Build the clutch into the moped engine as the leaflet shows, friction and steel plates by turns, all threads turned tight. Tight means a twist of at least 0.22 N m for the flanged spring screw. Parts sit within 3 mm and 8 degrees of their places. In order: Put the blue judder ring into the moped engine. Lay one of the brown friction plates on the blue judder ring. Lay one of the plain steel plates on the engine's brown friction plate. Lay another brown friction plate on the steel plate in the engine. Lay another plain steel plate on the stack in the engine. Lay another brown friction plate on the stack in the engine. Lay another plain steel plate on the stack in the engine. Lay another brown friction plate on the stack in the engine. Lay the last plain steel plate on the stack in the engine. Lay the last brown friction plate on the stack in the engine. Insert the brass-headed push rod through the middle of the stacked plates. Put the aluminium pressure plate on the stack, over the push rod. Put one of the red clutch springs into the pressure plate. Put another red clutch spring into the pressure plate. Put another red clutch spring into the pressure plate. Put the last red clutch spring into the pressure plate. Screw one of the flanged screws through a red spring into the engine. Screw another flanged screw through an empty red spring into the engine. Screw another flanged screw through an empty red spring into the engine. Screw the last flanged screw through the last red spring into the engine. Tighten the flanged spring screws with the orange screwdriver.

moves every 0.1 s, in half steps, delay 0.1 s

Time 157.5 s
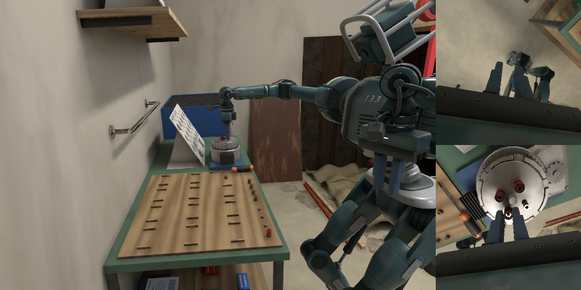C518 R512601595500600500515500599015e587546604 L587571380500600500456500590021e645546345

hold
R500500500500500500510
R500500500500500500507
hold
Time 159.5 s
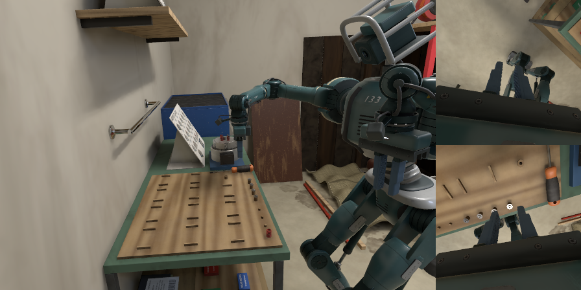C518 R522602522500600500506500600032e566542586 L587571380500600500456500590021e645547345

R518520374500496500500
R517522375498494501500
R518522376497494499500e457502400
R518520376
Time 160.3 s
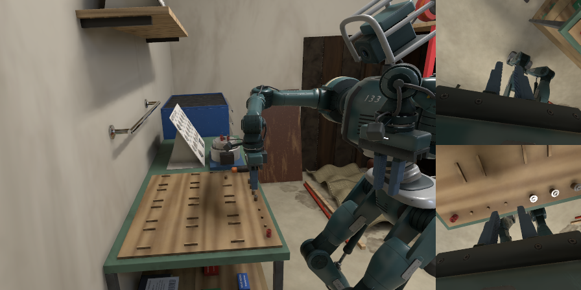C518 R531611464500600500499500600032e547546537 L587571380500600500456500590021e645546345

R518520376498496501500
R516518382498496501500
R514518393498496501500
R510520417
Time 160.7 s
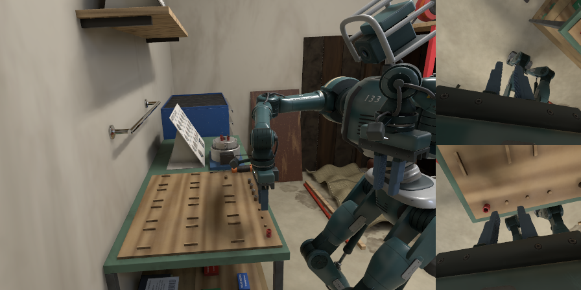C518 R534615441500600500496500600032e549550517 L587571380500600500456500590021e645546345

R506526445
R501522471
R500512488
hold
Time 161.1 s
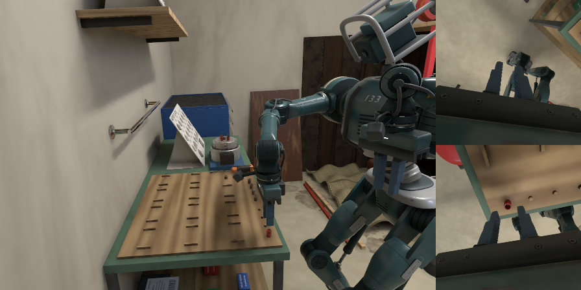C518 R535620431500600500496500600032e554554503 L587571380500600500456500590021e645546345

hold
R498522501
R498544501
R500548500
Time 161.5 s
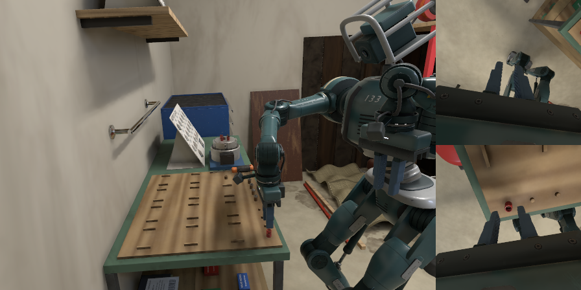C518 R535624431500600500496500600032e555556503 L587571380500600500456500590021e645546345

R500534500
R501518502
R500506500
hold
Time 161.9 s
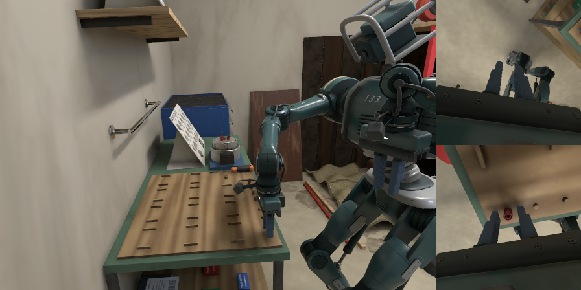C518 R535629431500600500496500600032e555559502 L587571380500600500456500590021e645546345

hold
R500498500502500499478
hold
R500500500500500500500
hold
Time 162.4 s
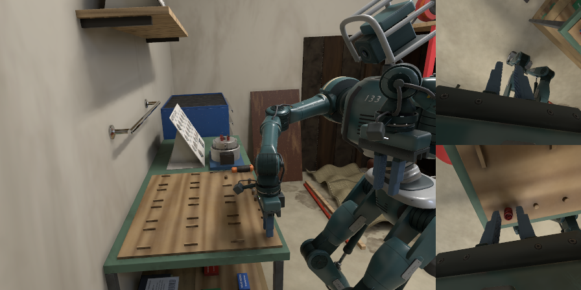C518 R535629431500600500496500600019e556559502 L587571380500600500456500590021e645546345

hold
hold
R500498500500500500494
R500484500
R498466501
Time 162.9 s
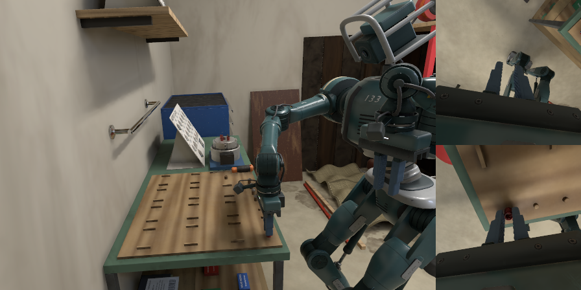C518 R535629431500600500496500600015e556559502 L587571380500600500456500590021e645546345

R499448506
R498436515
R492428547
R488432583500502500500
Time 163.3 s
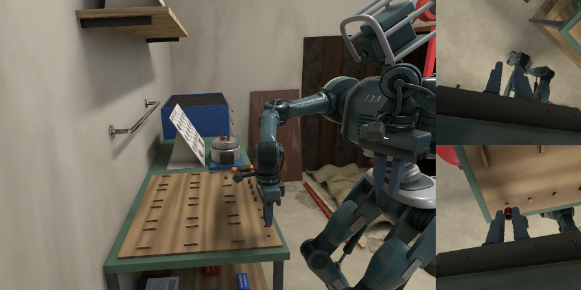C518 R535619432500600500496500600015e554553505 L587571380500600500456500590021e645546345

R485448613500504500500
R483468628502506499500
R481478636502508499500
R481480636502508499500e502480633
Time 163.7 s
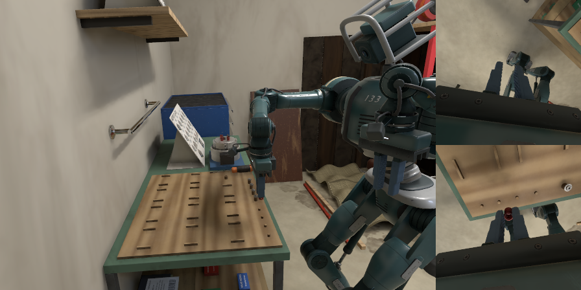C518 R531607457499600500499500600015e547545535 L587571380500600500456500590021e645546345

R482480638502508499500e513480628
R482480635502508499500e523484622
R482480635502508499500
R481480636502508499500
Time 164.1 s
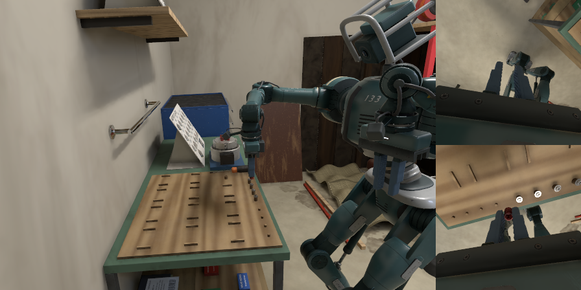C518 R528603483499600500504500600015e550542555 L587571380500600500456500590021e645547345

R481480636501508497500
R481480636502508499500
R482480635502508499500
R481478634502508499500e565494582
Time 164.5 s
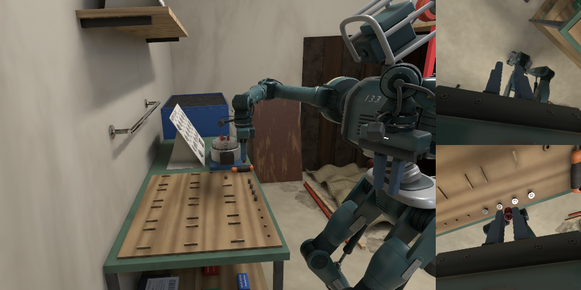C518 R523598515500600500511500599015e564541583 L587571380500600500456500590021e645547345

R481478634500508500500
R481480634500508500500
R480484635502508499500
R480486635502508499500
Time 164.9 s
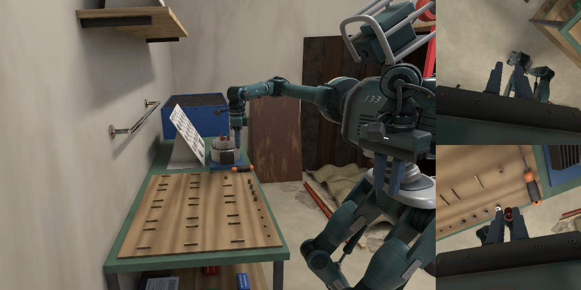C518 R520593544500600499517501599015e577542596 L587571380500600500456500590021e645547345

R480490635501508502500
R480494635501508502500
R480498635502508499500e530502519
R480500632502508499500e522498512
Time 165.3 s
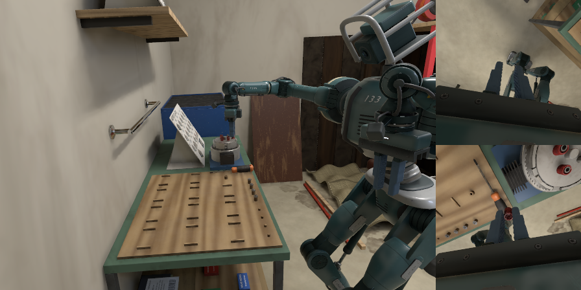C518 R515591573500600499522501597015e586544602 L587571380500600500456500590021e645547345

R482500624e514500508
R485502608e504504502
R487510581e502502499
R490516553
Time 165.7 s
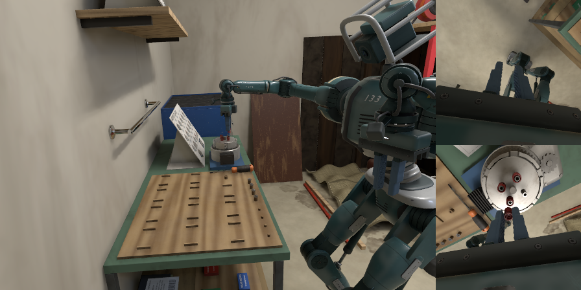C518 R513591596500600499525500597015e587544603 L587571380500600500456500590021e645546345

R494510525
hold
hold
hold
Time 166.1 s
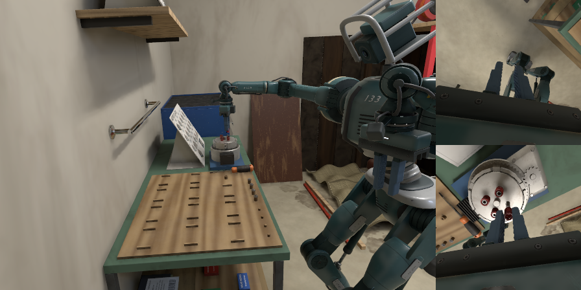C518 R511593603500600500525500597015e587544603 L587571380500600500456500590021e645546345

hold
R500504500
R500510500
R500512500
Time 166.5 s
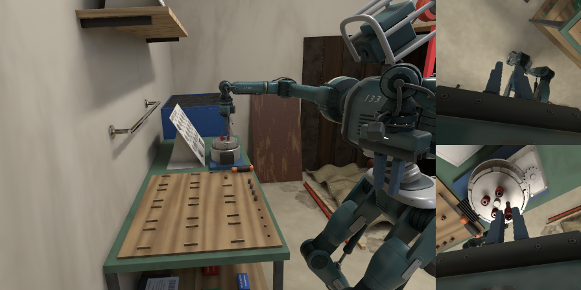C518 R511594603500600500525500597015e587544603 L587571380500600500456500590021e645546345

R500512500
R500510500
R500510500
R500512500
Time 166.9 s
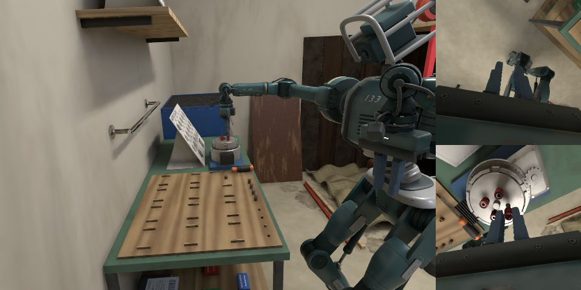C518 R511596603500600500525500597015e587545603 L587571380500600500456500590021e645546345

R500512500
R500512500
R500510500
R500510500
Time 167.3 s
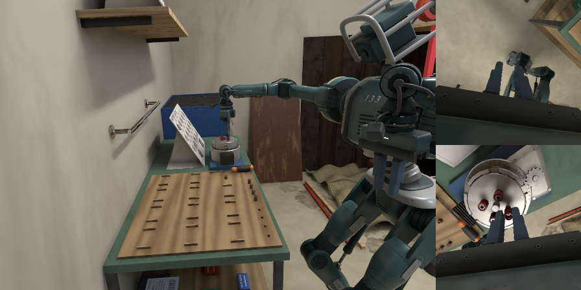C518 R511599603500600500525500597015e587545603 L587571380500600500456500590021e645546345

R500510500
hold
hold
hold
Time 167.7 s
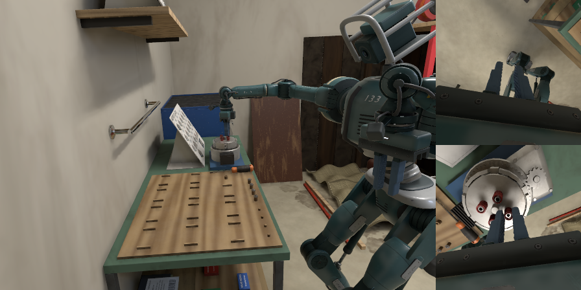C518 R511601603500600500525500597015e587546603 L587571380500600500456500590021e645546345

R500500500500500500510
R500500500500500500507
hold
hold
R503488493
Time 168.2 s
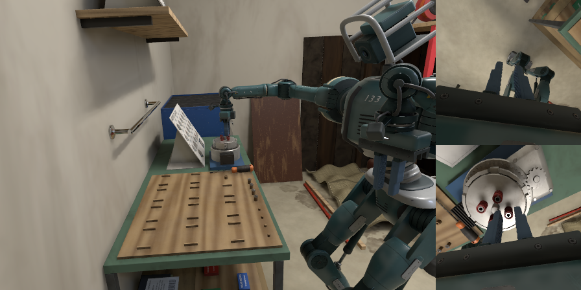C518 R511601603500600500525500597022e587546603 L587571380500600500456500590021e645546345

R505466481500498500500
R511462453500496500510
R520478417500492500500
R529498391500488500500
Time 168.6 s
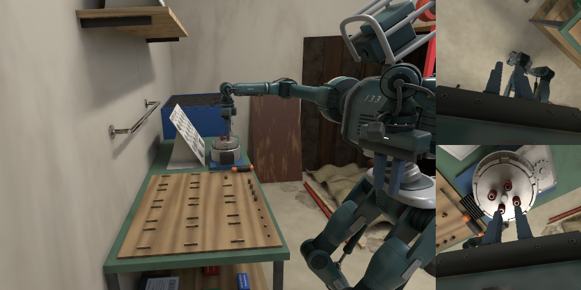C518 R514595593500600500522500598032e588545604 L587571380500600500456500590021e645546345

R532508377500486500500
R533518374500486500500
R531530375499486498500e478498488
R530540378497486499500e471498483
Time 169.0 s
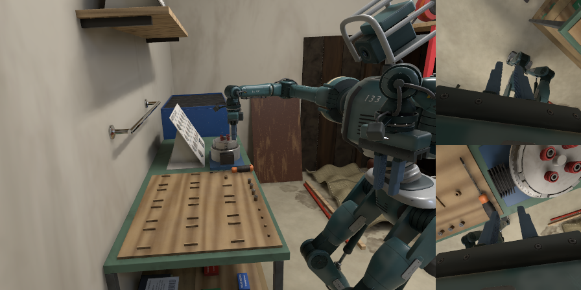C518 R520597570500600501513499599032e588546604 L587571380500600500456500590021e645546345

R530548381497486499500e462502476
R531554382499488498500e456502471
R529556383499488498500e445506461
R528550389498486501500
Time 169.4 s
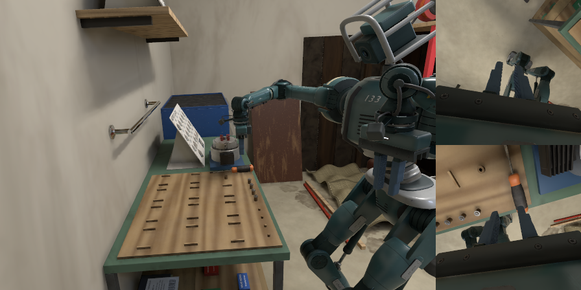C518 R526609542500600501502499600032e577546597 L587571380500600500456500590021e645546345

R525546400498488501500
R520544422498492501500
R512540448
R508530471499498498500
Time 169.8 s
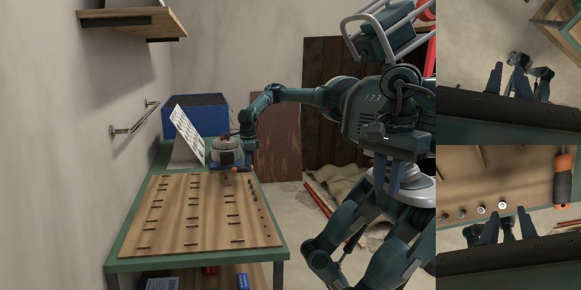C518 R531619525500600500496500600032e568549589 L587571380500600500456500590021e646546345

hold
hold
hold
hold
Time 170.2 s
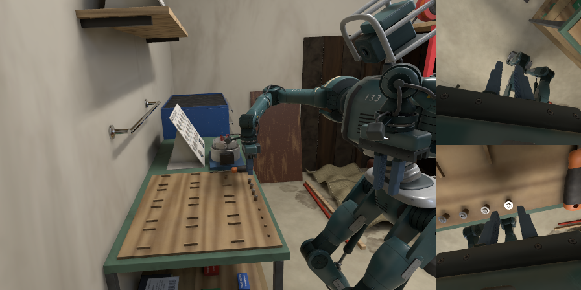C518 R531620523500600500496500600032e567550588 L587571380500600500456500590021e646546345

R498522501
R498542501
R498544501
R498532501
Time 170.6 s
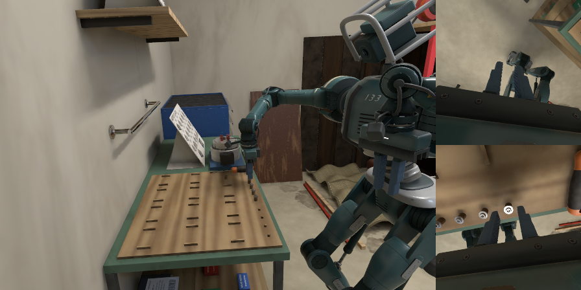C518 R531627523501600500496500600032e567553587 L587571380500600500456500590021e646546345

R500518500
hold
hold
hold
R500498500498500501478
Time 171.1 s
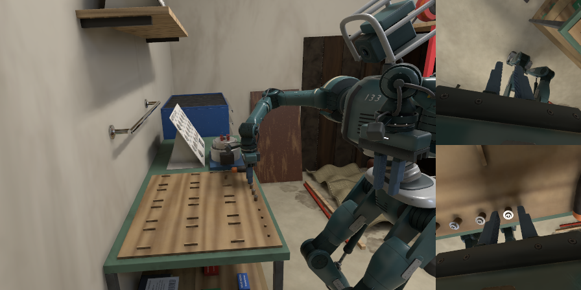C518 R531629523500600500495500600032e567554587 L587571380500600500456500590021e646546345

hold
hold
hold
hold
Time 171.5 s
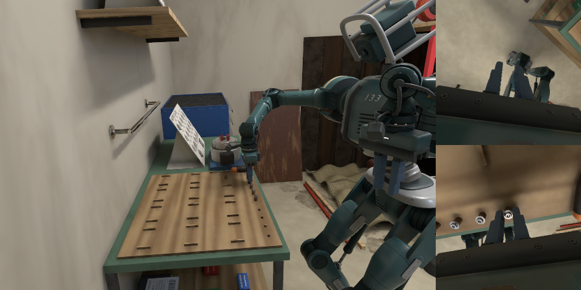C518 R531629523500600499495501600016e567554587 L587571380500600500456500590021e646546345

hold
R500494500502500499490
R500480500
R498462501
R498450504e505474509
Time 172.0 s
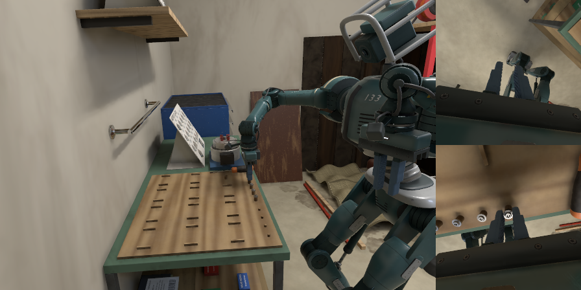C518 R531626523500600500495500600016e567553587 L587571380500600500456500590021e646546345

R495436515500502500500
R489422532500504500500
R481418556500506500500
R471424582500508500500
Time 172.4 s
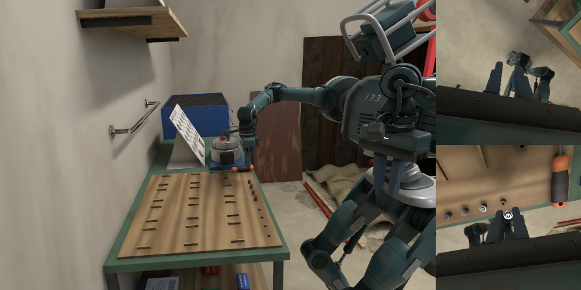C518 R529609530500600500498500600016e572546592 L587571380500600500456500590021e646546345

R464434598500510500500
R464440605502510499500
R461448609502510499500
R461458611500510500500
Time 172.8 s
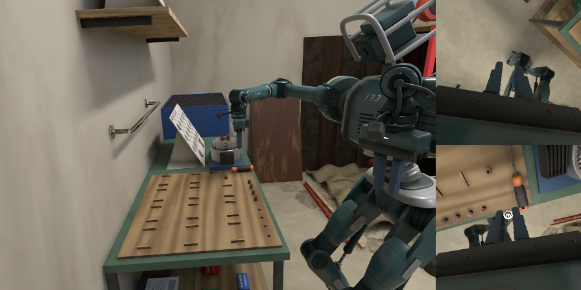C518 R522597549500600499504501600016e579544598 L587571380500600500456500590021e646546345

R458472615501510502500
R458484618503510501500e514494508
R456492619503510501500e507494503
R455496617501510502500e496498498
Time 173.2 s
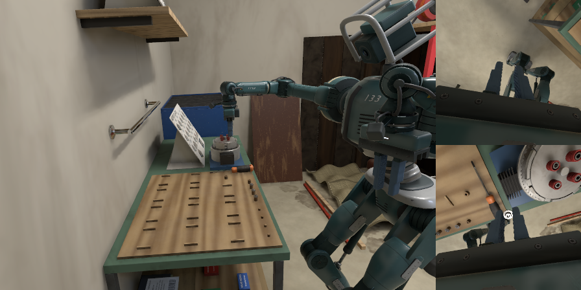C518 R513592574500600499512501599016e583543601 L587571380500600500456500590021e645546345

R459502612500508500500e485500491
R461504601502506499500e481498484
R468506581503504501500
R478512556
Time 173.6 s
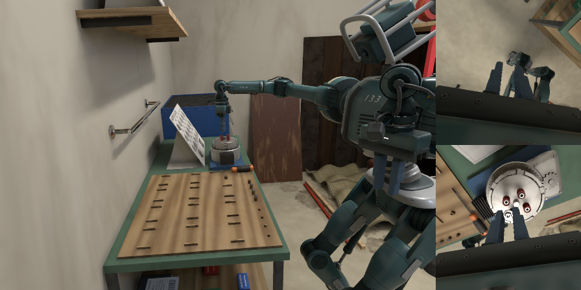C518 R505592597500600499517501598016e581543599 L587571380500600500456500590021e645546345

R488516533
hold
hold
R499500498
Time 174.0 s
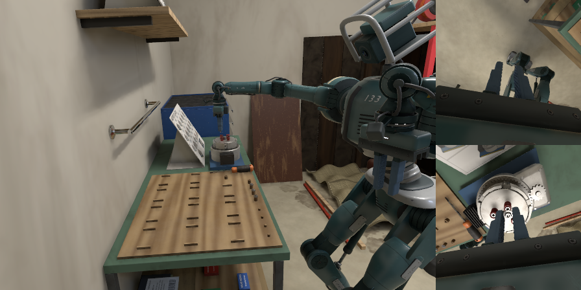C518 R503594603500600500518500598016e578543597 L587571380500600500456500590021e645546345

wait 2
R502502499
R503506498
R504508500
R503510501
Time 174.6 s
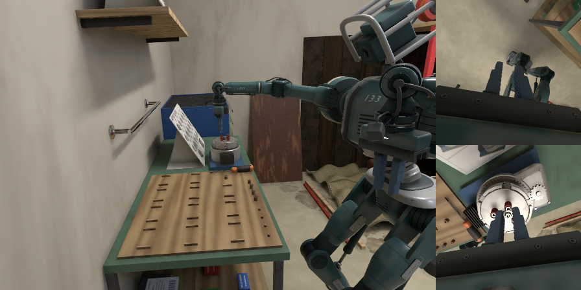C518 R503594603500600500518500598016e578543598 L587571380500600500456500590021e645546345

R500510500
R500510500
R500510500
R500510500
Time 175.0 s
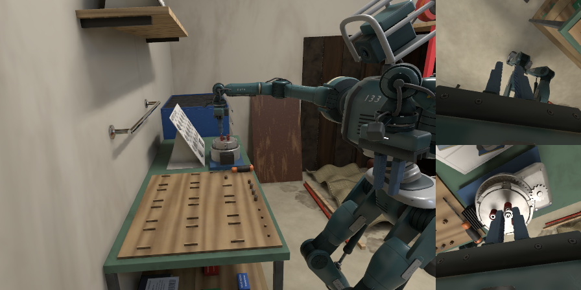C518 R503596603500600500517500598016e579544598 L587571380500600500456500590021e645546345

R500510500
R500500500
hold
hold
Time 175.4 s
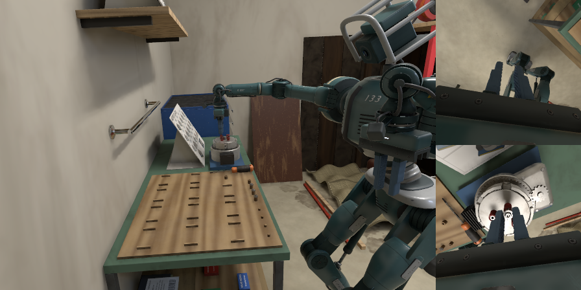C518 R503597603500600500518500598016e579544598 L587571380500600500456500590021e645546345

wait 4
R501502497
R500502496
R501504497
R500502500
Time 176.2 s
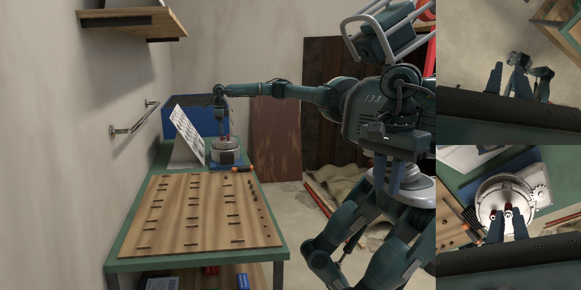C518 R503597603500600500518500598016e579544598 L587571380500600500456500590021e645546345

R501502502
R499500503
R498502501
R497502499
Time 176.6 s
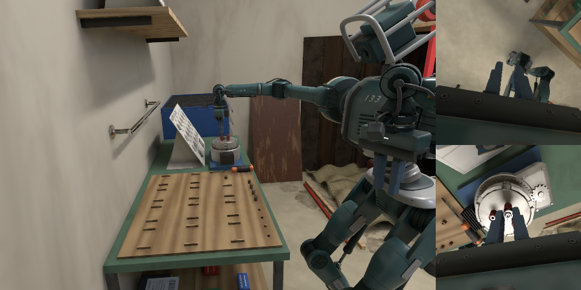C518 R504598603500600500518500598016e579545598 L587571380500600500456500590021e645546345

R497504499
R499504498
hold
R500502500
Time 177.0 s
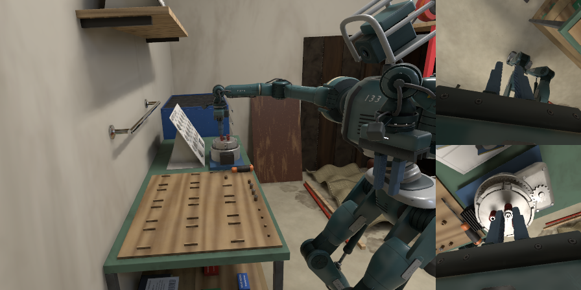C518 R503598603500600500518500598016e579545598 L587571380500600500456500590021e645546345

hold
hold
hold
hold
R500504500
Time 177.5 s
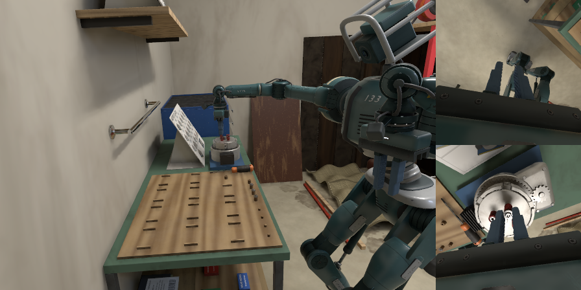C518 R503599603500600500518500598015e579545598 L587571380500600500456500590021e645546345

R500508500
hold
R500500500
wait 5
R497500499500500500510
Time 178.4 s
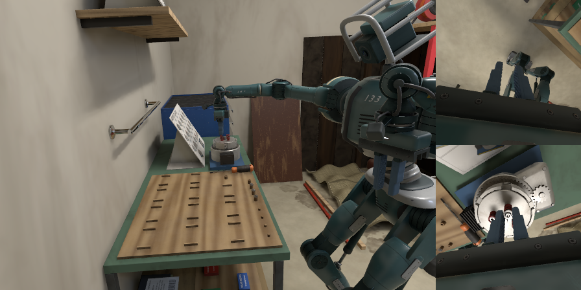C518 R504599603500600500518500598015e579545598 L587571380500600500456500590021e645546345

R497500499500500500507
hold
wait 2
R500502500
R500502500500500500489
